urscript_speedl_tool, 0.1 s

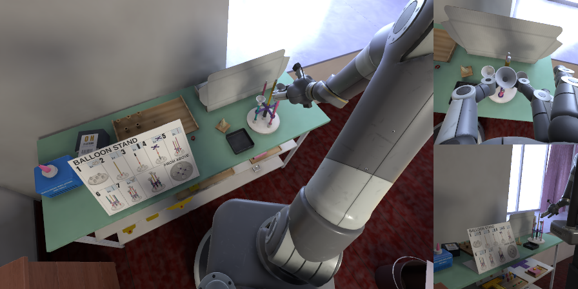R 269 662 627, -33 68 66, 86 -7 50, 10, tips 0 -20 175, 30 103 173, 0 14 177, -30 93 177. Camera 938, 0 87 49, 100 0 0

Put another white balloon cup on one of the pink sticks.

speedl(in_tool([-0.018, -0.003, -0.004, -0.03, -0.02, -0.03]), a=5)
rq_move(255)
set_thumb([0.000, 0.000, 0.000])
set_index([0.000, -0.021, 0.011])
set_middle([0.000, 0.000, 0.000])
set_ring([0.000, 0.011, -0.011])
